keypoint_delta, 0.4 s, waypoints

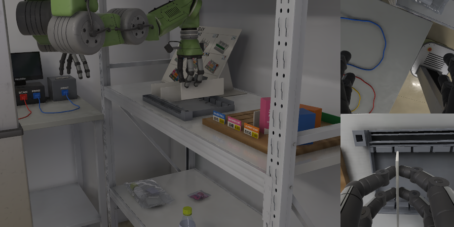R 66 257 1313, 2 100 -5, -47 6 88, 0, tips 18 -6 146, 18 7 146, -18 7 146, -18 -6 145. L -414 278 1660, 0 100 0, 72 0 -69, 126, tips 18 74 147, 18 -74 147, -18 -74 147, -18 74 147. Base. Camera 359, 0 27 96, 100 1 0

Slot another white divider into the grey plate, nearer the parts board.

R479517519501500504501500504t500532478i500457465m500457464r500541466 L500500499 B500500500
